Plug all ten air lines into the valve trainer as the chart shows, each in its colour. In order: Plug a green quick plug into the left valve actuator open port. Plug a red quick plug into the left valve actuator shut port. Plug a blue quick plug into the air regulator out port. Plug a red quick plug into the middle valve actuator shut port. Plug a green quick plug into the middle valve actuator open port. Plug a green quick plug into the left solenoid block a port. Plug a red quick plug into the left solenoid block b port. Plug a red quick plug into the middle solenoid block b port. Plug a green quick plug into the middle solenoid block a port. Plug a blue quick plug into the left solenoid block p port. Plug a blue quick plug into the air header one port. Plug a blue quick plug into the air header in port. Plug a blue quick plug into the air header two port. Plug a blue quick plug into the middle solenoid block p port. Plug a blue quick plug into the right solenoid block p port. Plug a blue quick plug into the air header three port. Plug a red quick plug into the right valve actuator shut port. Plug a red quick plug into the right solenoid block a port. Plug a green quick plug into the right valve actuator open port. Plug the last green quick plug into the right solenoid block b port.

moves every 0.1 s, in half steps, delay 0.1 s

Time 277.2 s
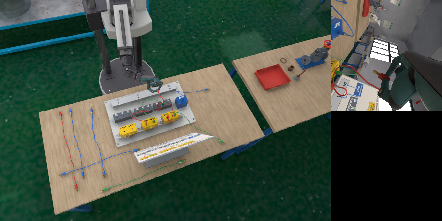C565 R506803422552526418585477547000t519536605i521557603m507532570r492528564l483531556e454788472

R423570475483474530500
R428574471488474526500
R433578469491474522500
R440584469494472519500
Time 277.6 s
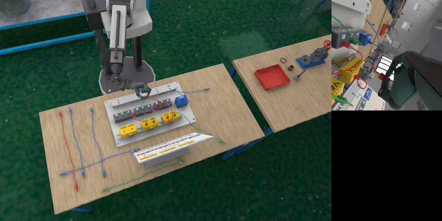C565 R491819417562527427577498564000t519536605i521557603m507532570r492528564l483531556e440796459

R446584468497472516500
R455582469500476513500
R466574472502480512500
R480562475503484509500
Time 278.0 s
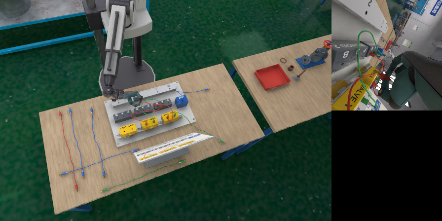C565 R481835412572532438564505577000t519536605i521557603m507532570r492528564l483531556e431807445

R491546480504488505500
R498524488
R501508496501498502500t500505496i499495498
Rt501502497i499497499l500500501
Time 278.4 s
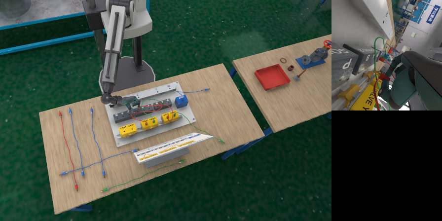C565 R480842410575534443559506580000t519536605i520557603m507532570r492528564l483531556e430811439

Rm500500501r500501499
Rt500502497m500500502l501500502
Rr500501500
hold
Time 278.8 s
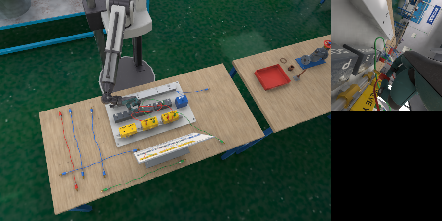C565 R480842410574535443559506580000t520535605i519558603m507532571r492529565l483531557e431811439

R501502497
hold
hold
hold
R501508497498500501500
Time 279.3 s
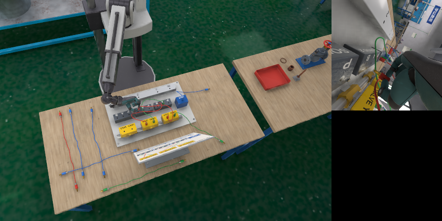C565 R480842410574535443559506580000t520535605i519558603m507532572r492529565l483531558e431811439

R501516497497500503500
R501522496495500504500
R501520497495500504500
R501516497t498504498i500495498m500500501l501500502
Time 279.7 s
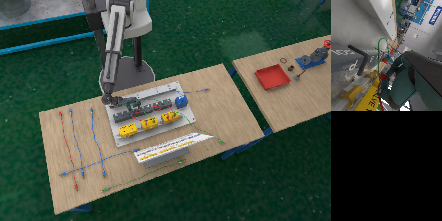C565 R480845409574534442559509580000t520535604i519558604m507532572r492529565l483531558e431814439

R499512498
R499512498
R500510500
R498506501
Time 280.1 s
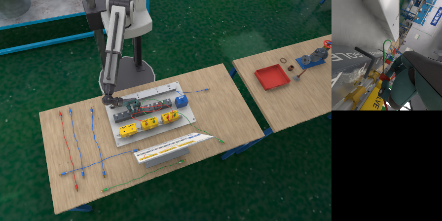C565 R480848409574534442559510580000t518535605i519558604m507532572r492529566l483530558e431816439

R494504502
R493506505
R493506505
R496506501
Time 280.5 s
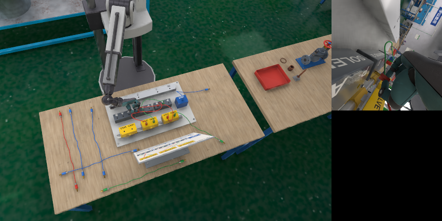C565 R479849410574534442559510580000t518535605i519558604m507532572r492529566l483530558e430816440

R497506499
R499506498i501494497
Rt501506496i501493496m500500499l500501500
Rt501507495r500500498
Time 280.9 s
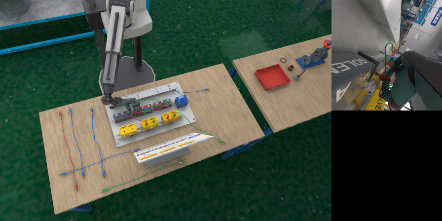C565 R479850410574534442559510580000t517535605i519558604m507532572r492529566l483530558e430817440

Rt502508495i502491495m500500498l501500499
Rt502509494r500500498
Rt502512492i503488492l501500501
R499506498t503518488i504483488m500500501
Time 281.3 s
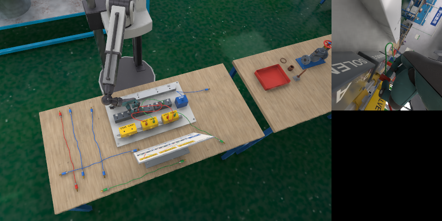C565 R479850410574534442559510580000t517535605i519557604m507532570r492529564l483531557e430817440

R499510498t503520486i504482486
R499514498m500501500l501500500
R499514498m500500499
R499512498
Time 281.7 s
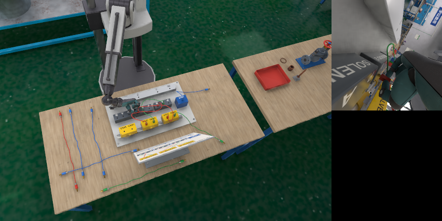C565 R479851411574534442559510580000t517536605i519557604m507533571r492529564l483531557e430818440

R499516498
R499518498
R499518496
hold
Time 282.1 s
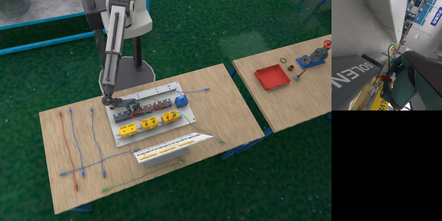C565 R479853411574534442559510580000t514536605i519557604m507532570r493529564l483531557e430820439

R499510498
R499502498
R501496497
R499494498
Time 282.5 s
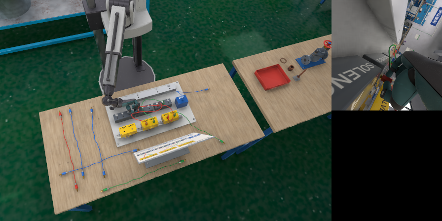C565 R479852411574535442559510580000t515536605i519557604m507532570r493529564l483531557e430819440

R499494498
hold
hold
hold
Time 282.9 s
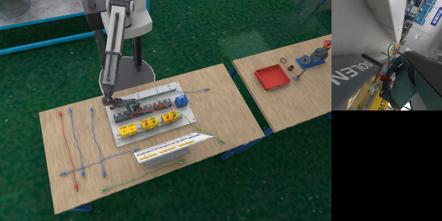C565 R479852410574534442559510580000t516536605i519557604m507532570r493529564l483531557e430819440

hold
R499504498
R499508498
R499512498
R499518498
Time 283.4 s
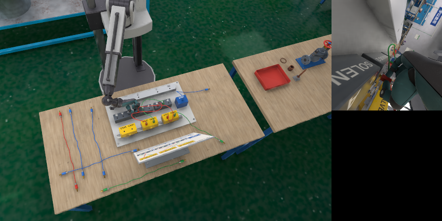C565 R479852411574534442559510580000t515536605i519557604m507532570r493529564l483531557e430819439

R499520498
R499522498
R499520498
hold
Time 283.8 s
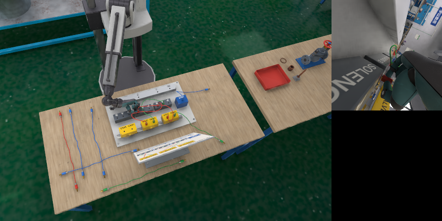C565 R479854411574534442559510580000t514536605i519557604m507532570r493529564l483531557e430821439

R499502498
R501494497
R501490497
R499492498
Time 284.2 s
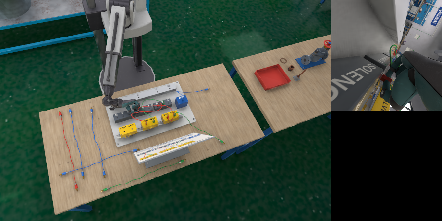C565 R479853410574535442559510580000t517536605i519557604m507532570r493529564l483531557e430820440

hold
hold
hold
Rt501511494i502490494
Rt499500500i500500501r500500499l499500500
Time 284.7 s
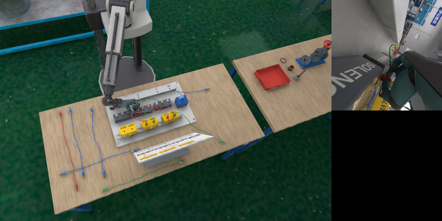C565 R479853410574534442559510580000t518536605i520557604m507532570r493529564l483531557e430820440

Rt499499500i499500500r499500500l499500500
Ri498500499r500500501l501500500
Rt500499499i500501499r500500501l501500500
R502500499t500498500i500501500r501500500
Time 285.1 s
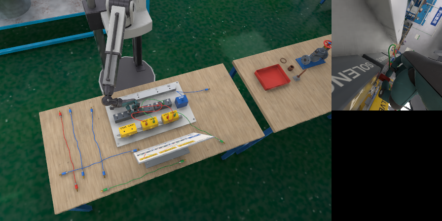C565 R479852410574534442559510580000t517534605i520559604m507532570r492529565l483531557e430819440

Rt500494500i499505501m500500501l500500501
Rt499491499i498510501m500501508r499501504l500500502
Rt500494499m499502509r499501506l500500508
Rt500499499i499504500m499503510l500500508
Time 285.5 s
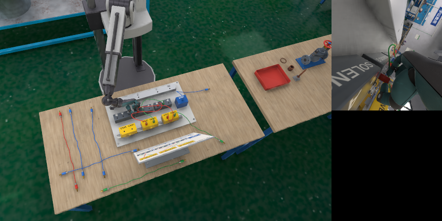C565 R479852411574535442559510580009t517526604i518568605m507533576r492530568l483531559e430819440

Rm499503509l500501509
Rm500501503r499501503
R496498501i500499500m500501503r499501503l500502505
R489496506m500501503r499501503
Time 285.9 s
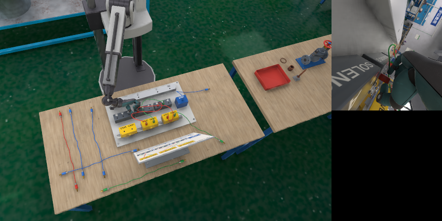C565 R479852411574535442559510580009t517528604i518568605m506535583r491531574l482531568e430819440

R483492512m500501503r500500502
R476486517m500501502r500500502l500501502
R471478521
R468470524r500500501
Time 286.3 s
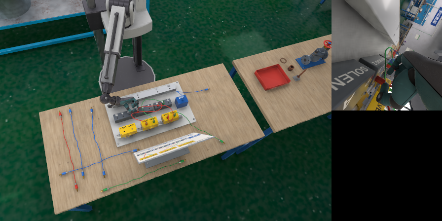C565 R474849414573535442559510580009t517528604i518568605m506536586r491531577l481532570e426816444

R475472520l501500501
hold
hold
hold
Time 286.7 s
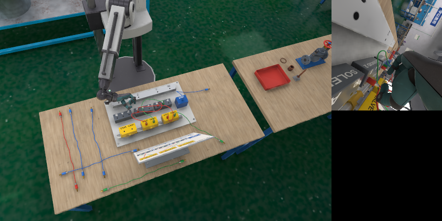C565 R471845417573535442559510580009t517528604i518568605m506536586r491532578l482532570e423813446

hold
R498482501498502501500
R499462503496508499500
R509438501497516497500
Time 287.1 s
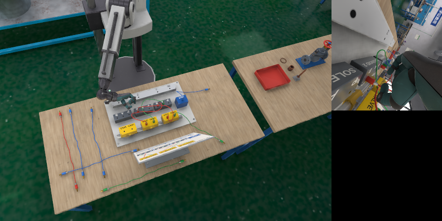C565 R471842417572534439561511579009t517528604i518568605m506536586r491532578l482532570e423810448

R520424497501526496500
R531418493505536492500
R539420490510542486500
R543428484512544481500
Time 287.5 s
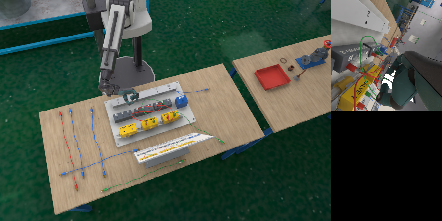C565 R476825415558533425578505562009t517528604i518568605m506536586r491532578l482532570e430797458

R544442482515542477500
R544452482519540476500
R544462482520538474500
R544470480521536471500
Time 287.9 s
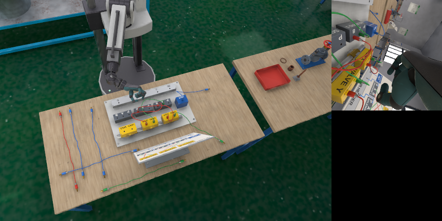C565 R484814411540536415592484537009t517528604i518568605m506536586r491532578l482532570e440792466

R544476480521532471500
R538482482522528473500
R531488485520524478500
R517496489512514485500
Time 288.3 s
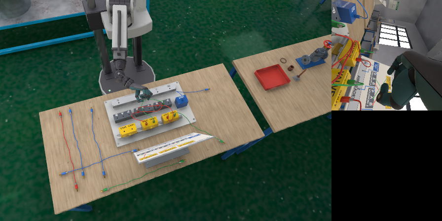C565 R492811408529543415592463513009t517528604i518568605m506536586r491532578l482532570e449791469

R507500495
hold
hold
B501503500
B504509500
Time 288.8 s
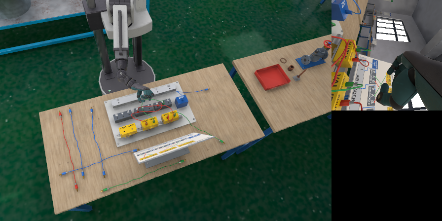C565 R493810407529543415591461511009t517528604i518568605m506536586r491532578l482532570e451791469

B509519500
R505502496 B515529500
B520538500
B523546500
